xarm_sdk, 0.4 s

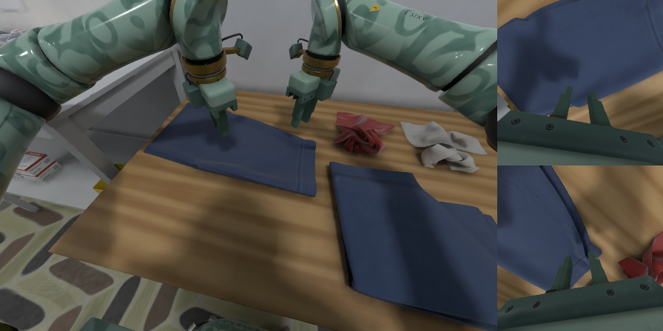R 656 -41 868, 1 3 -100, 75 -67 -1, 30. L 559 146 890, 14 0 -99, -72 -69 -10, 30. Base. Head 12 50. Camera 263 16 1125, 63 13 -77, 21 -98 0
right.set_servo_cartesian([656.2, -41.1, 868.1, -179.2, -1.8, 48.3])
right.set_gripper_position(229)
left.set_servo_cartesian([558.5, 145.6, 890.0, -174.4, -5.5, -46.9])
left.set_gripper_position(230)
base.move(0.0, 0.0, 0.0)
head.move(11.9, 49.9)

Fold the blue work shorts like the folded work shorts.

right.set_servo_cartesian([656.2, -57.2, 868.4, -177.8, -2.0, 32.9])
right.set_gripper_position(284)
left.set_servo_cartesian([524.9, 88.1, 889.0, -174.4, -6.8, -32.0])
left.set_gripper_position(284)
head.move(11.8, 49.9)
